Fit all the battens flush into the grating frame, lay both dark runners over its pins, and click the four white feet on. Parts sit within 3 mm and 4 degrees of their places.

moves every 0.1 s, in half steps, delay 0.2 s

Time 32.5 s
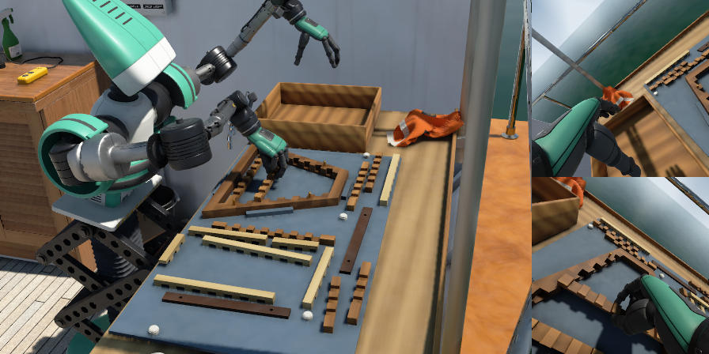C528 R497692619497599512595507470001t514532625i521561625m506534576r488562622l481533563e453632538 L532642693500600501405500533096t515512623i521394624m504394625r488393622l472396602e456651729

R498502498
hold
R500502498
R500502500
hold
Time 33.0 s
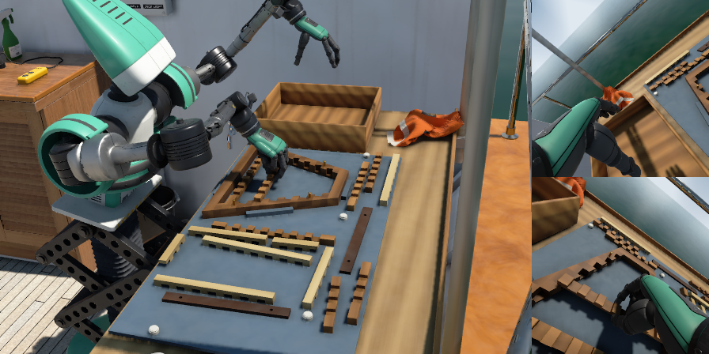C528 R497693619497599512595506470001t514532625i521561625m506534576r488562622l481533563e453633538 L532642693500600501405500533096t515512623i521394624m504394625r488393622l472396602e456651729

hold
hold
R500502500
R500508500
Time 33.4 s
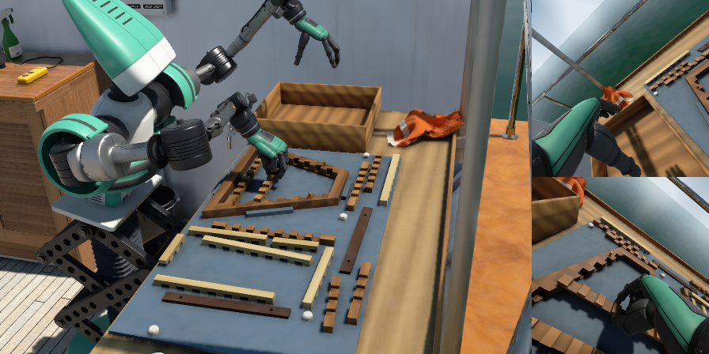C528 R497693619497599512595506470001t514532625i521561625m506534576r488562622l481533563e453633538 L532642693500600501405500533096t515512623i521394624m504394625r488393622l472396602e456651729

R500510500
R500510500
hold
hold
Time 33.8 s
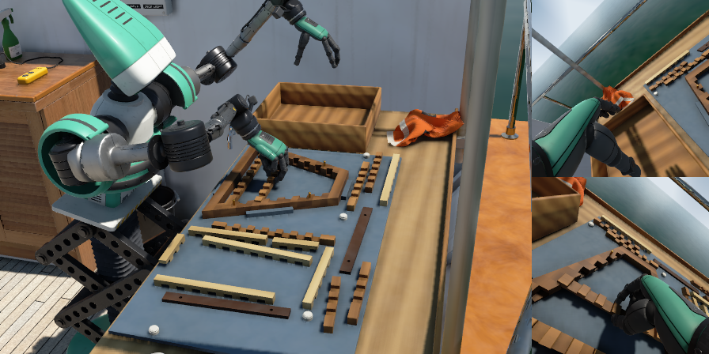C528 R497695619497599512595506470001t514532625i521561625m506534576r488562622l481533563e453634538 L532642693500600501405500533096t515512623i521394624m504394625r488393622l472396602e456651729

hold
Rt501491500i500511500r500510500
Rt502486499i499510499r501512499
Rt502483498i499510499r500512499
Rt500498500i500504500r500501500
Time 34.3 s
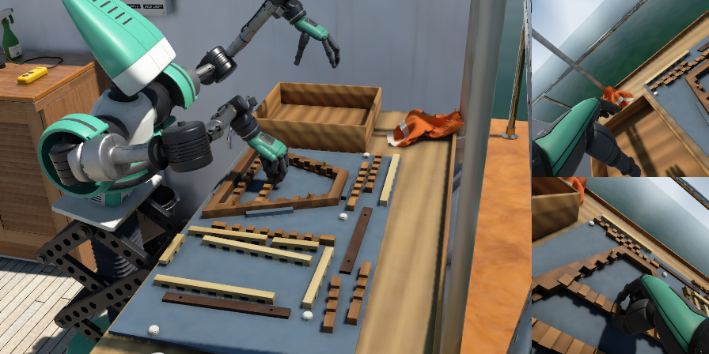C528 R497695619497599512595506470006t514529625i520565625m506534576r488567622l481533563e453634538 L532642693500600501405500533096t515512623i521394624m504394625r488393622l472396602e456651729

Rt499508500i501499501r500496501
Rt499511501i501497501
Rt500508500r500497500
hold
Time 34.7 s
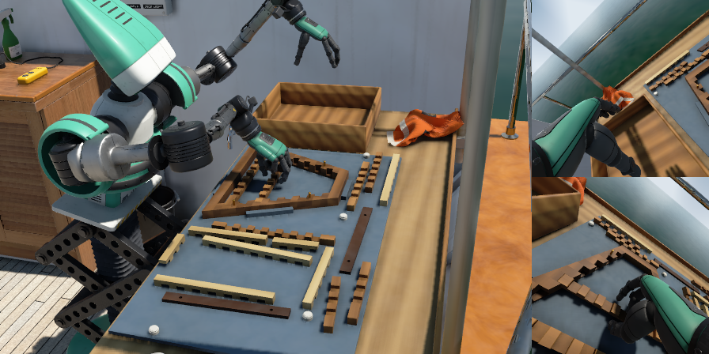C528 R497695619497599512595506470013t515524624i520571625m506534576r488571622l481533563e453634538 L532642693500600501405500533096t515512623i521394624m504394625r488393622l472396602e456651729

hold
hold
R500486500
R500470498
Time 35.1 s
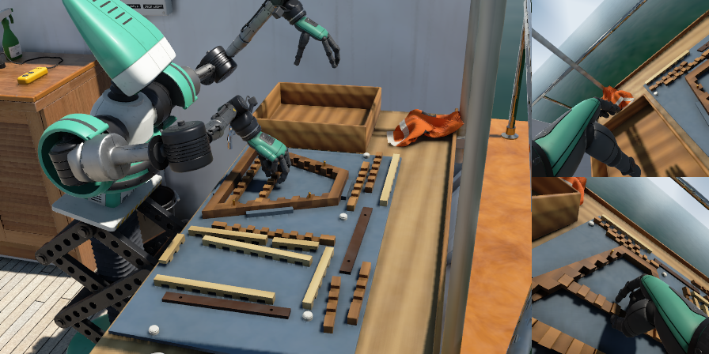C528 R497695619497599512595506470007t515530625i521569625m506534576r488569622l481533563e453634538 L532642693500600501405500533096t515512623i521394624m504394625r488393622l472396602e456651729

R504456483500500498500
R512452463
R521468434e475482450
R528488412
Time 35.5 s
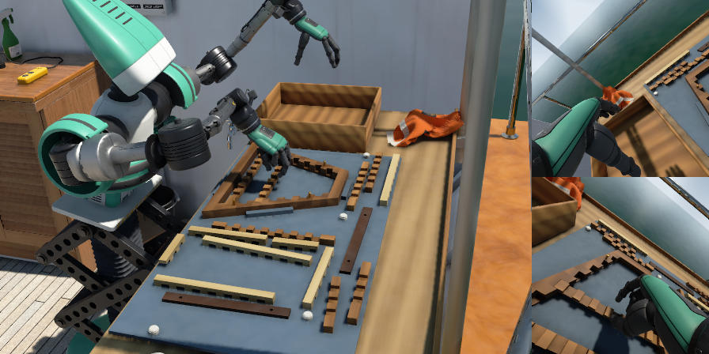C528 R499687615498599511595505470007t515530625i521569625m506534576r488569622l481533563e451631534 L532642693500600501405500533096t515512623i521394624m504394625r488393622l472396602e456651729

R532498401
R534502399
R534500401498500498500
R532500401e459508443
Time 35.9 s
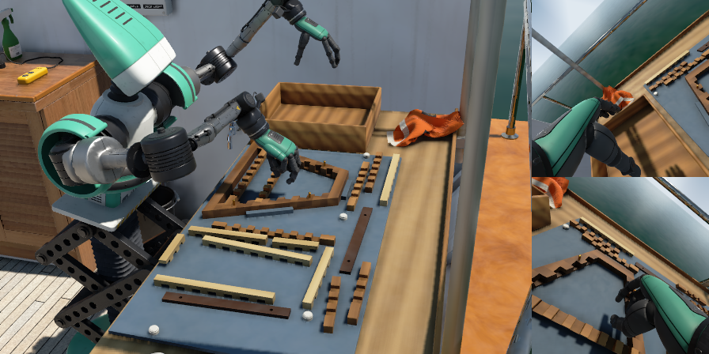C528 R505686595498599512595505470007t515530625i521569625m506534576r488569622l481533563e444632520 L532642693500600501405500533096t515512623i521394624m504394625r488393622l472396602e456651729

R532500401500500498500e458508448
R534500401e459510453
R534500401e460514457
R532500401e464512465
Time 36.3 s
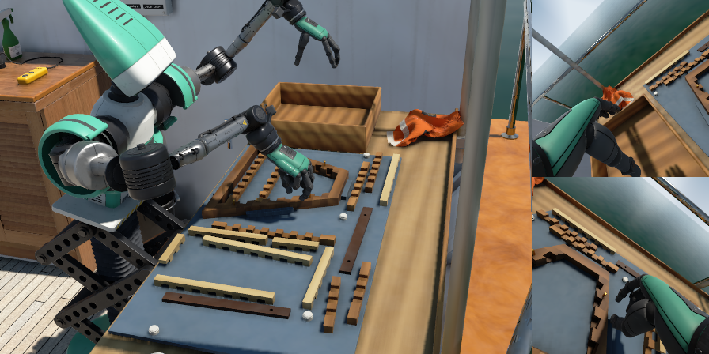C528 R513686574499599511595504470007t515530625i521569625m506534576r488569622l481533563e435634508 L532642693500600501405500533096t515512623i521394624m504394625r488393622l472396602e456651729

R532500401500500498500e467510470
R532500401
R532500401
R534500401500500498500
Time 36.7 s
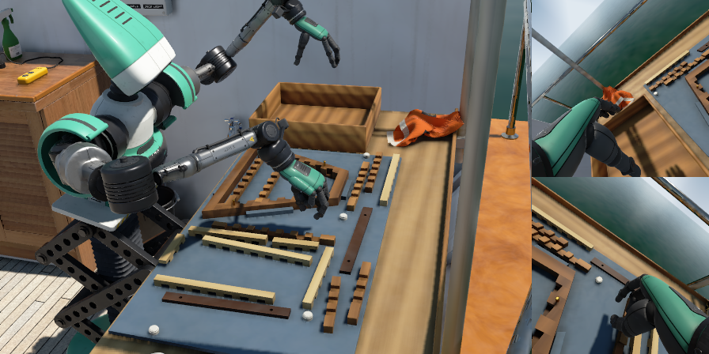C528 R520686552500599511595503470007t515530625i521569625m506534576r488569622l481533563e428636501 L532642693500600501405500533096t515512623i521394624m504394625r488393622l472396602e456651729

R534500401
R532498401
R532498401500500498500e497504497
R532500401e498504498
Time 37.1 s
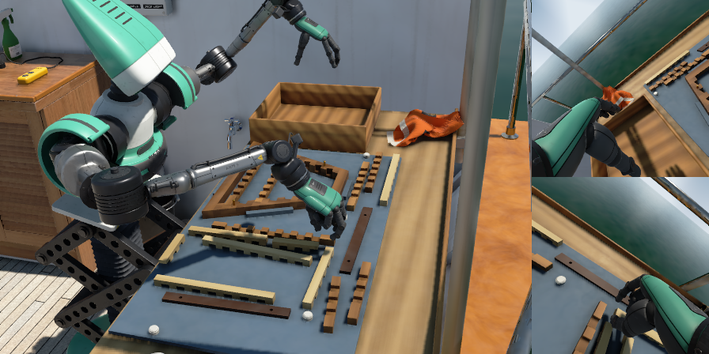C528 R528686531501599511596503471007t515530625i521569625m506534576r488569622l481533563e425640499 L532642693500600501405500533096t515512623i521394624m504394625r488393622l472396602e456651729

R534498401e505510503
R532502403498498498500e512512508
R530504412e519510512
R524510423
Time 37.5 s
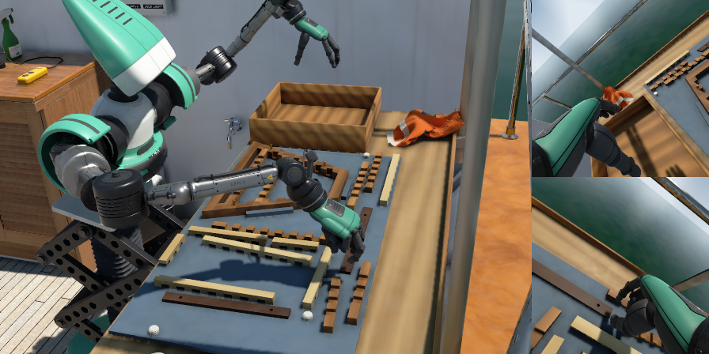C528 R536686509501599511596502471007t515530625i521569625m506534576r488569622l481533563e426641499 L532642693500600501405500533096t515512623i521394624m504394625r488393622l472396602e456651729

R516522452
R508530478
R503520493
hold
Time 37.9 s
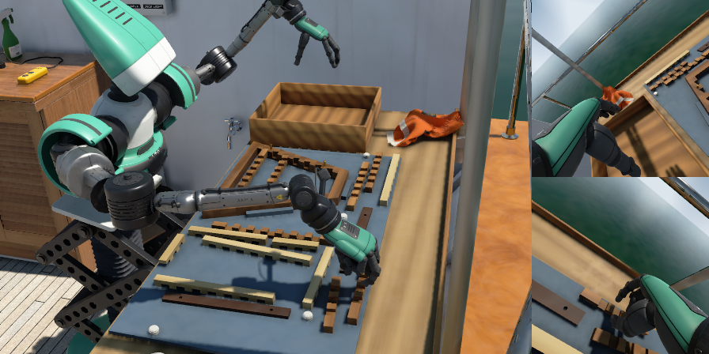C528 R540690498502599511596501472007t515530625i521569625m506534576r488569622l481533563e430644502 L532642693500600501405500533096t515512623i521394624m504394625r488393622l472396602e456651729

hold
R500498500500500498500
R500500500
hold
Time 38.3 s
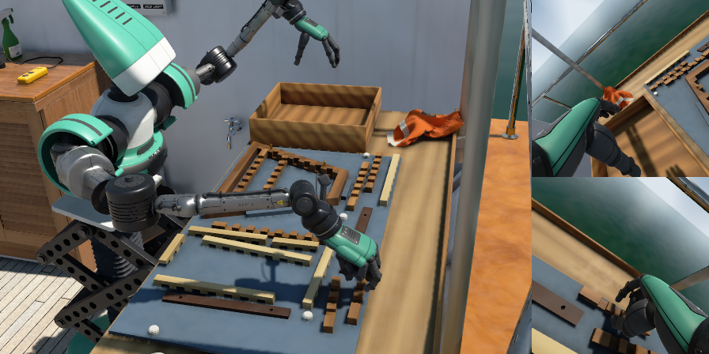C528 R540691498502599510596501472007t515530625i521569625m506534576r488569622l481533563e430645502 L532642693500600501405500533096t515512623i521394624m504394625r488393622l472396602e456651729

R500500502
R507504505
R511510506502496498500
R509516504
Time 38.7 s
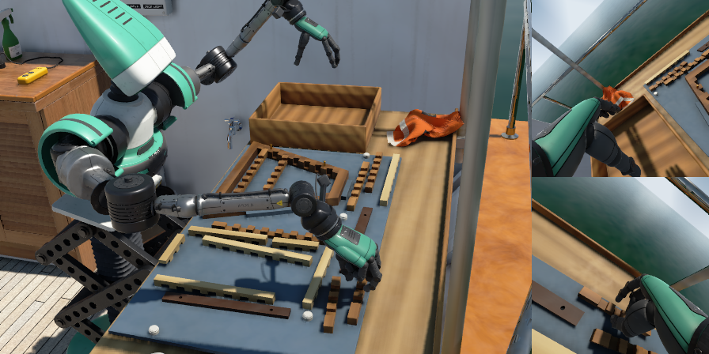C528 R540692498503599510596500472007t515530625i521569625m506534576r488569622l481533563e430645502 L532642693500600501405500533096t515512623i521394624m504394625r488393622l472396602e456651729

R502520502
R500520500
R500518500
R500510500
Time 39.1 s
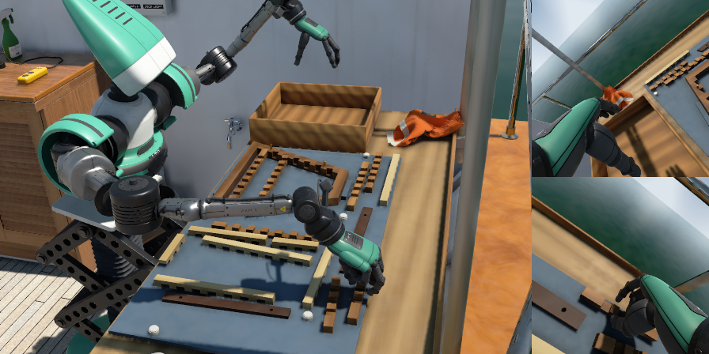C528 R541696499503599511596500473007t515530625i521569625m506534576r488569622l481533563e431647502 L532642693500600501405500533096t515512623i521394624m504394625r488393622l472396602e456651729

hold
hold
Rt500503500i500493500r500494500
Ri500492500r500492500
hold
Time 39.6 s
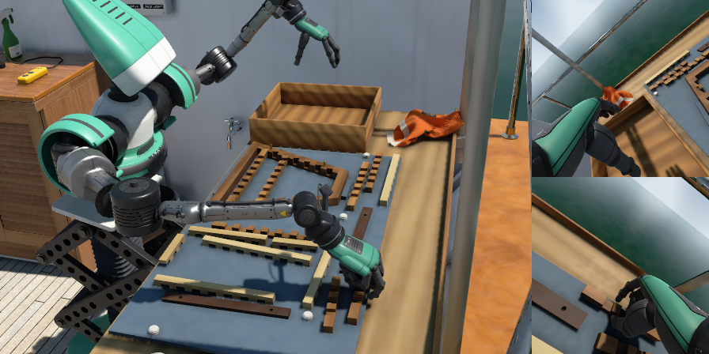C528 R542697499504599511596499473006t515530625i521568626m506534576r488569622l481533563e431648502 L532642693500600501405500533096t515512623i521394624m504394625r488393622l472396602e456651729

hold
Rt500502499i500496499
Rt500504499i501495499
Rt500505498i501494498r499499499
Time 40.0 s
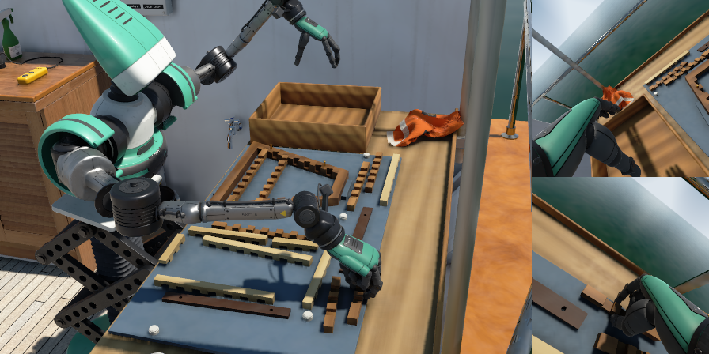C528 R542697499504599511596500473002t515531625i521562626m506534576r488562622l481533563e431648502 L532642693500600501405500533096t515512623i521394624m504394625r488393622l472396602e456651729

Rt500507498i500494498
Rt500508498i499494498
Rt500509498i498495498r501499500
hold
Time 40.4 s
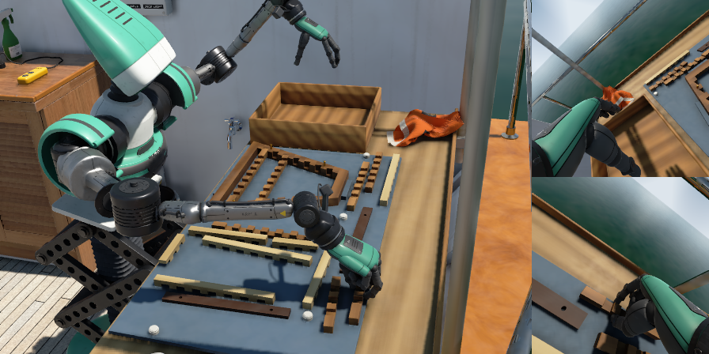C528 R542697498504599511596500473001t515531624i522560625m506534576r487562621l481533563e431648502 L532642693500600501405500533096t515512623i521394624m504394625r488393622l472396602e456651729

hold
R500482500
R500464500
R498452502
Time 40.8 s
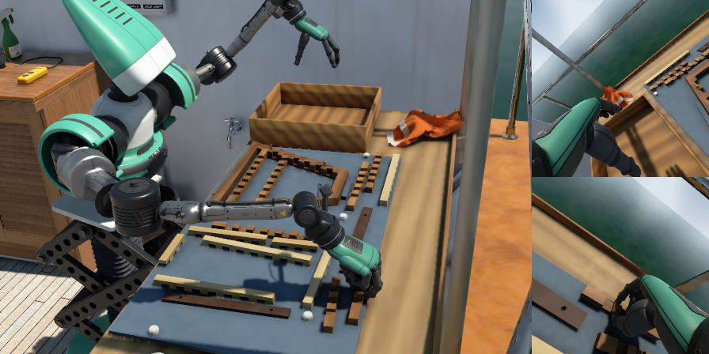C528 R542697498503599511596500473000t514532624i520561625m506534576r488562622l481533563e431648502 L532642693500600501405500533096t515512623i521394624m504394625r488393622l472396602e456651729

R498452509
R495460534e493474497
R490470566
R484482589500502502500
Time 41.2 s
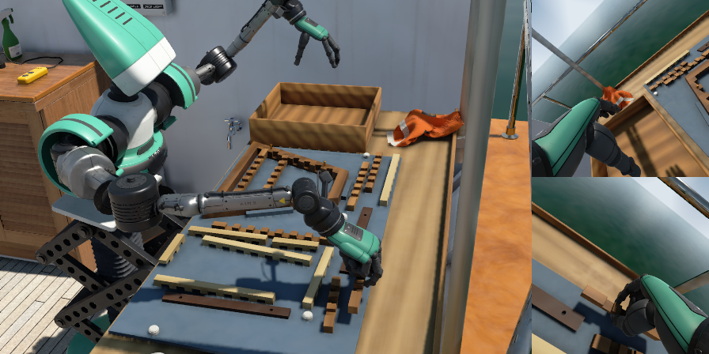C528 R541688500504599511596499473000t514532624i520561625m506534576r488562622l481533563e430643502 L532642693500600501405500533096t515512623i521394624m504394625r488393622l472396602e456651729

R483492602
R484498608
R484500608500500500500e508484509
R482500606e511482512
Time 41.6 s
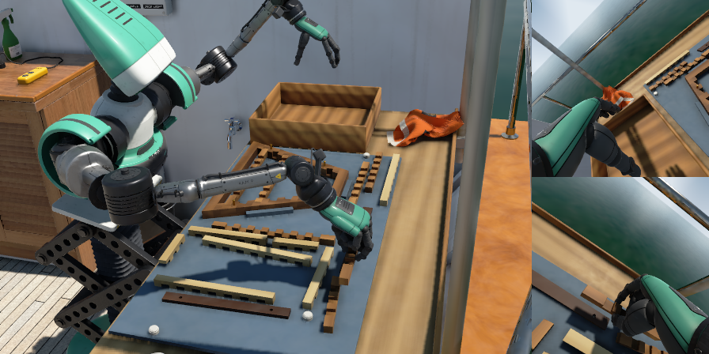C528 R538684520503599511596500472000t514532624i520561625m506534576r488562622l481533563e429640502 L532642693500600501405500533096t515512623i521394624m504394625r488393622l472396602e456651729

R482498606e518486517
R482498608500502500500e525490523
R484498608e526486527
R484496608e529484533
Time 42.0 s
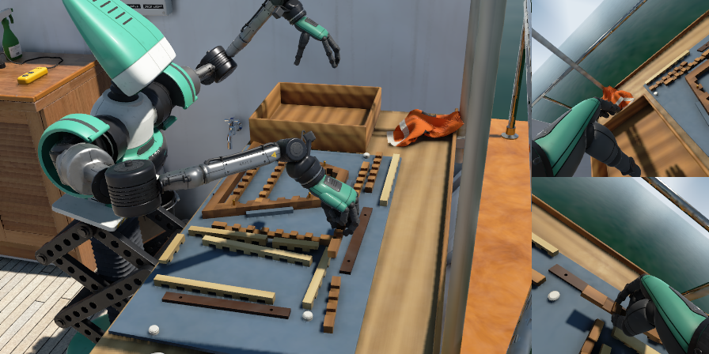C528 R534685543503599511596500472000t514532624i520561625m506534576r488562622l481533563e433637505 L532642693500600501405500533096t515512623i521394624m504394625r488393622l472396602e456651729

R482500606e532488536
R482498606502500502500e535490541
R484500606e537488547
R484498608500500500500
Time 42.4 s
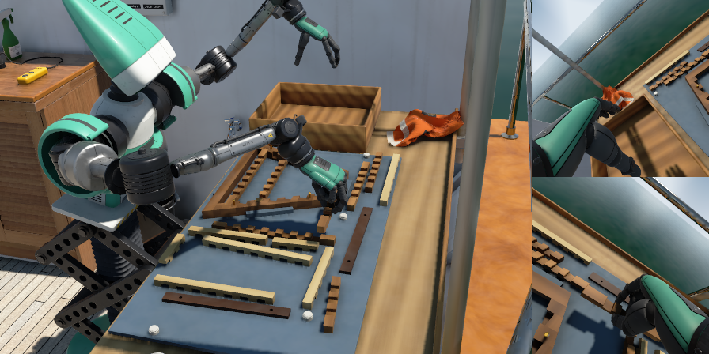C528 R530685566503599511596500471000t514532624i520561625m506534576r488562622l481533563e440634513 L532642693500600501405500533096t515512623i521394624m504394625r488393622l472396602e456651729

R484498608
R482498608500502500500
R482498606
R484500597e529490567
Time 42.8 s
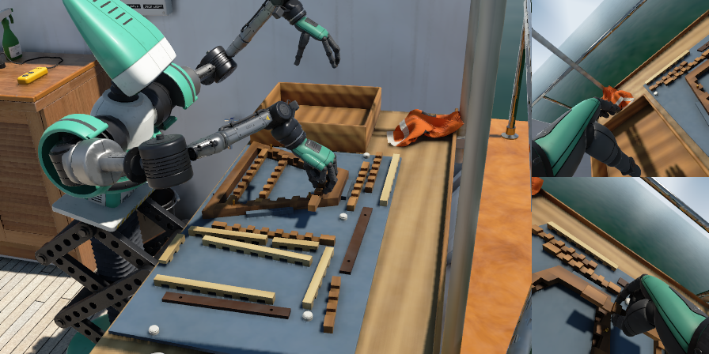C528 R526685589503599511596501471000t514532624i520561625m506534576r488562622l481533563e448633526 L532642693500600501405500533096t515512623i521394624m504394625r488393622l472396602e456651729

R486504587
R490516557
R495526526
R499520506
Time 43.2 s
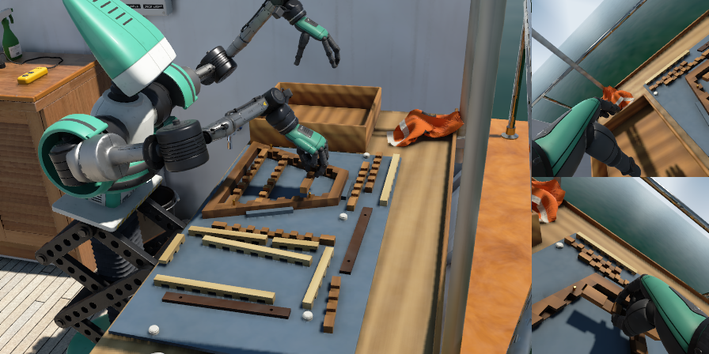C528 R523686609502599511595501470000t514532624i520561625m506534576r488562622l481533563e453632538 L532642693500600501405500533096t515512623i521394624m504394625r488393622l472396602e456651729

hold
hold
hold
hold
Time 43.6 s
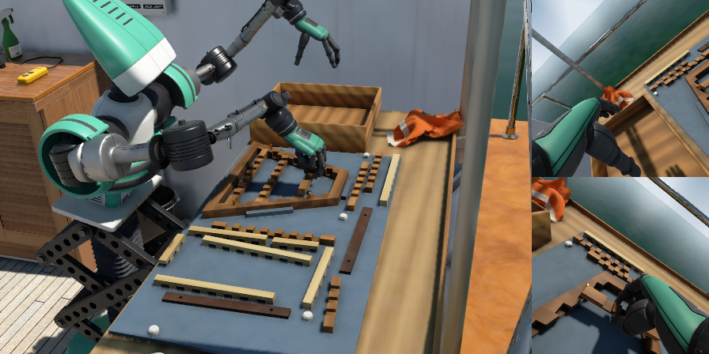C528 R523689611502599511595501470000t514532624i520561625m506534576r488562622l481533563e454634539 L532642693500600501405500533096t515512623i521394624m504394625r488393622l472396602e456651729

R498504500
R498508500498498500500
R500510502
R500510502498498500500
R500508500
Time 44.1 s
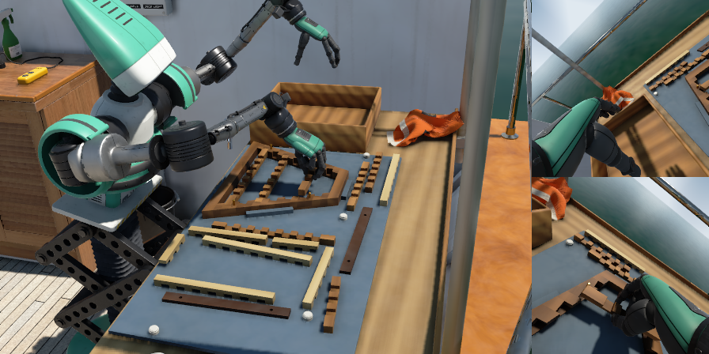C528 R523690611502599510596501471000t514532624i520561625m506534576r488562622l481533563e454634539 L532642693500600501405500533096t515512623i521394624m504394625r488393622l472396602e456651729

R500506498500498500500
R500504500
R500504502
hold
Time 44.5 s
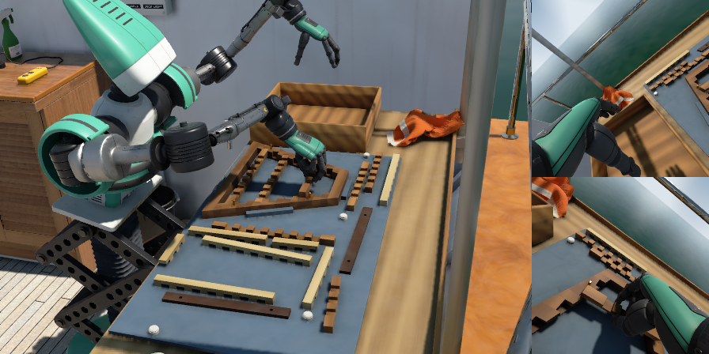C528 R523692611502599510596501472000t514532624i520561625m506534576r488562622l481533563e454635539 L532642693500600501405500533096t515512623i521394624m504394625r488393622l472396602e456651729

R498500500
R496500499
R497500497
R500502498
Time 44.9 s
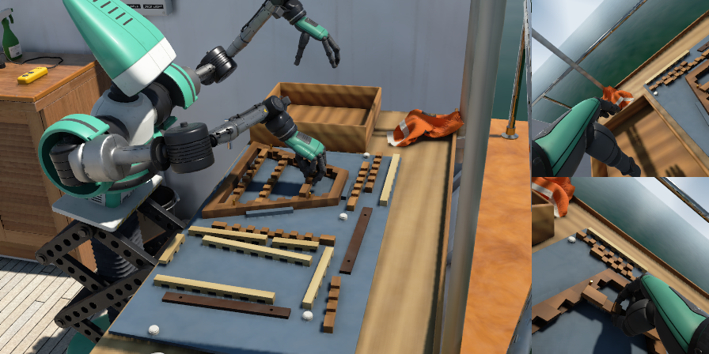C528 R523693612502599510596501472000t514533624i520562625m506534576r488562622l481533563e454635539 L532642693500600501405500533096t515512623i521394624m504394625r488393622l472396602e456651729

R500504500
hold
hold
hold
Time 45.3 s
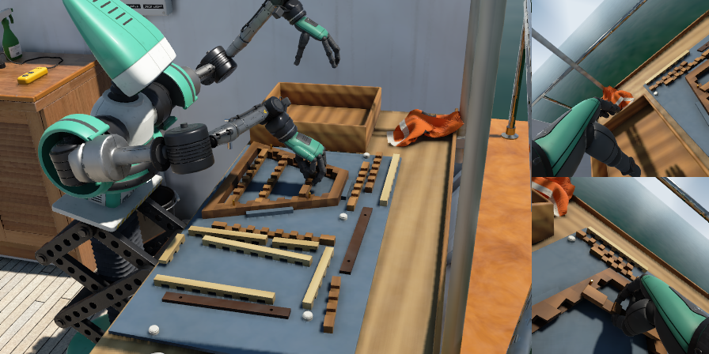C528 R523693611502599510596501472000t514533624i520562625m506534576r488562622l481533563e454636539 L532642693500600501405500533096t515512623i521394624m504394625r488393622l472396602e456651729

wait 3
R498498500
hold
R500498500
hold
hold
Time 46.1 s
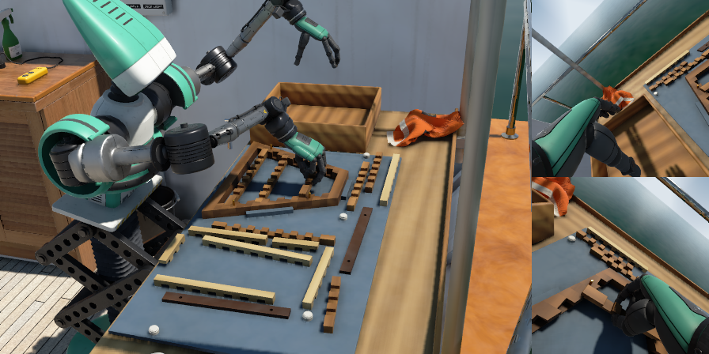C528 R523693611502599510596501472000t514533624i520562625m506534576r488562622l481533563e454636539 L532642693500600501405500533096t515512623i521394624m504394625r488393622l472396602e456651729

R500504500
R500508500500500502500
R500510500
R500508500
R500506500
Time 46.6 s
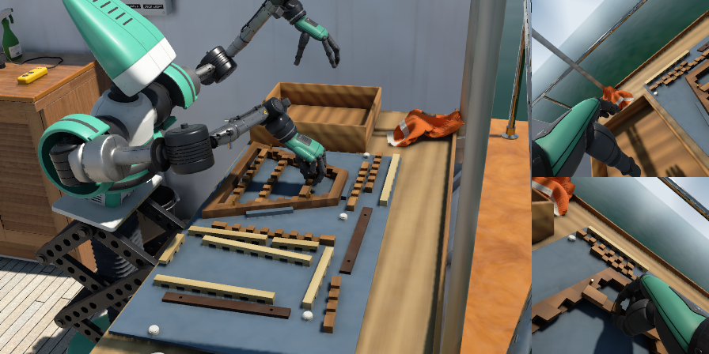C528 R523694612501599510596502472000t514533624i520562625m506534576r488562622l481533563e454636539 L532642693500600501405500533096t515512623i521394624m504394625r488393622l472396602e456651729

hold
hold
hold
Rt501495500i500510500r500510500
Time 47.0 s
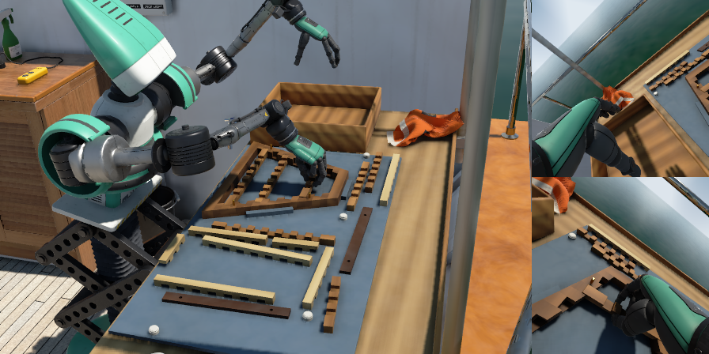C528 R523695612501599510596502472000t514533624i520562625m506534576r488562622l481533563e455637539 L532642693500600501405500533096t515512623i521394624m504394625r488393622l472396602e456651729

Rt502493500i499510499r501512499
Rt502491500i499510499r500512499
Rt500498500i500503500r500502500
Rt499503500i501499501r499497501
Ri501497501r500495501
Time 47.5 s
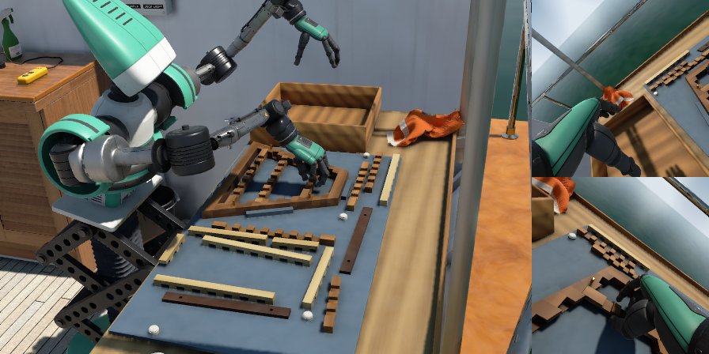C528 R523695612501599510596502472013t516525624i519572624m506534576r488574621l481533563e455637539 L532642693500600501405500533096t515512623i521394624m504394625r488393622l472396602e456651729

Rr500497500
Rt500502500i501498500
hold
hold
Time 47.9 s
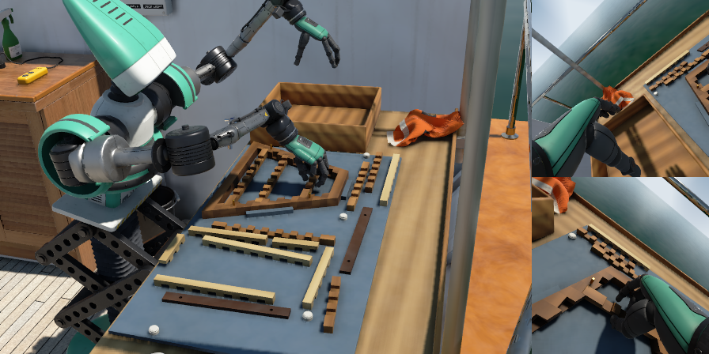C528 R523695612501599510596502472007t515530624i521569625m506534576r488569622l481533563e455637539 L532642693500600501405500533096t515512623i521394624m504394625r488393622l472396602e456651729

hold
R500484500
R499468496e496480499
R500454480
R499452457
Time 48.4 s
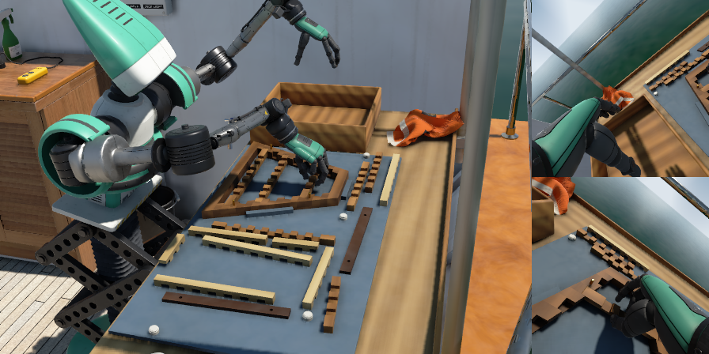C528 R523692611501599510596502472006t515530624i521569625m506534576r488569622l481533563e454635539 L532642693500600501405500533096t515512623i521394624m504394625r488393622l472396602e456651729

R501470426500498500500
R502488403e466494426
R502500393500498500500e459498421
R501500391500496500500
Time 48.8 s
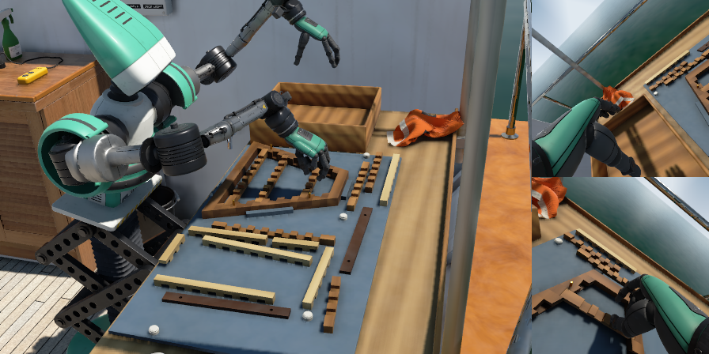C528 R523686597501599510596501473006t515530624i521569625m506534576r488569622l481533563e449632528 L532642693500600501405500533096t515512623i521394624m504394625r488393622l472396602e455651729

R501500391
R502500393500498500500
R502500393500498500500e451506443
R502500393500496500500
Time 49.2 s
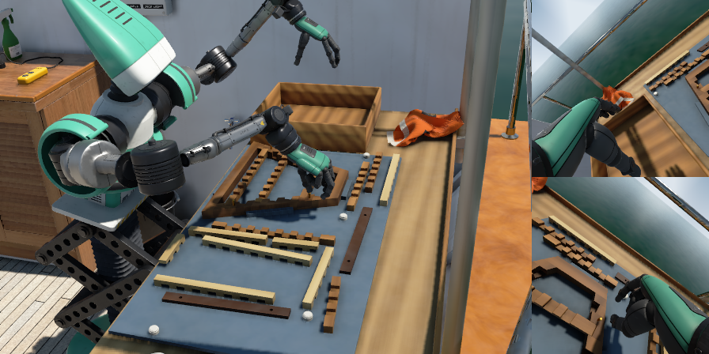C528 R524686573502599510597501475006t515530624i521569625m506534576r488569622l481533563e439634512 L532642693500600501405500533096t515512623i521394624m504394625r488393622l472396602e455651729

R501498391
R501502391500498500500
R501500391502498500500
R502500393e456510468
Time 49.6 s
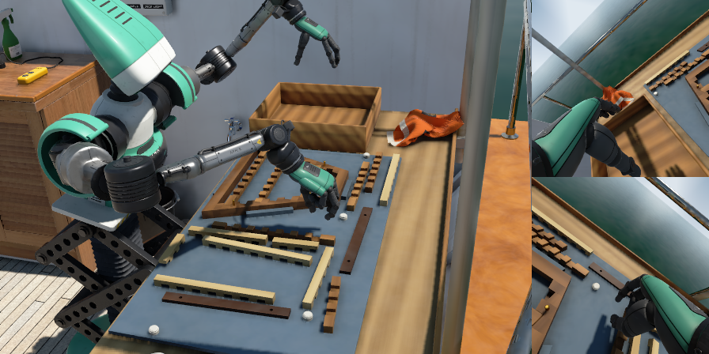C528 R525686550502599510597501477006t515530624i521569625m506534576r488569622l481533563e428637502 L532642693500600501405500533096t515512623i521394624m504394625r488393622l472396602e455651729

R502500393500498500500e462506475
R502498393500496500500e465506479
R502498393500496500500
R501500391
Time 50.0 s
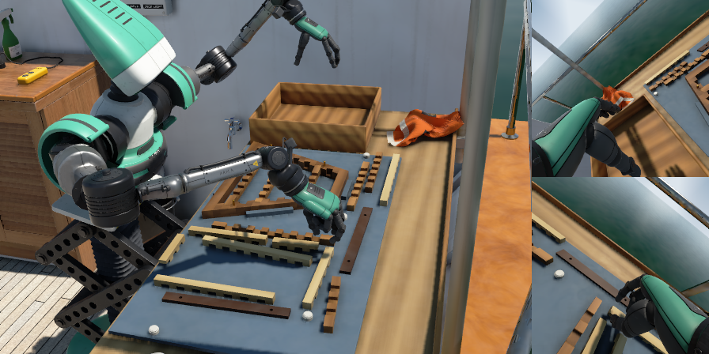C528 R525686527502599511598501479006t515530624i521569625m506534576r488569622l481533563e420639496 L532642693500600501405500533096t515512623i521394624m504394625r488393622l472396602e455651729

R501500391500498500500
R500502394500498500500
R501504402500498498500
R500510416500498498500
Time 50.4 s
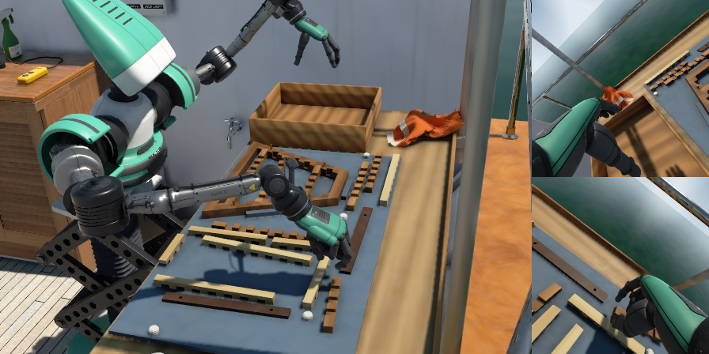C528 R526686503502599512598501481006t515530624i521569625m506534576r488569622l481533563e416642493 L532642693500600501405500533096t515512623i521394624m504394625r488393622l472396602e456651729

R501520447e500506500
R501530475
R500520492
hold
